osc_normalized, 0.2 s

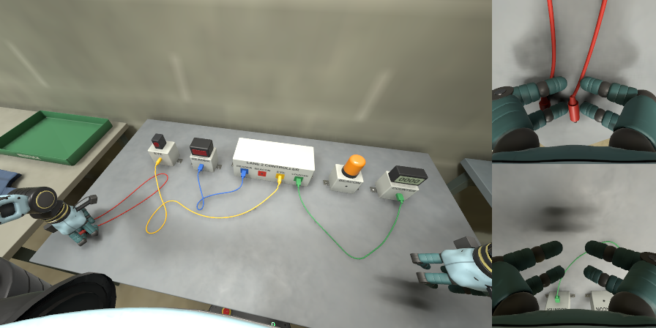R 283 -387 142, 0 0 -100, 0 100 0, 24, tips 19 -20 109, 19 20 109, -19 20 109, -19 -20 109. L 252 583 -6, 3 -2 -100, -53 -85 0, 14, tips 19 14 109, 19 -15 109, -19 -15 109, -19 15 109. Base. Head 12 50. Camera 126 16 638, 62 13 -77, 20 -98 0

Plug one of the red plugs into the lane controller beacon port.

[0.000, 0.000, 0.000, 0.000, 0.000, 0.000, 0.58, 0.000, 0.000, 0.000, 0.000, 0.000, 0.000, 0.000, 0.000, 0.000, 0.000, 0.000, 0.000, 0.000, 0.000, 0.000, 0.000, 0.000, 0.000, 0.92, 0.000, -0.019, 0.000, 0.000, 0.019, 0.000, 0.000, 0.011, 0.002, 0.000, -0.019, 0.000, 0.000, 0.000, 0.000, 0.000, 0.000]
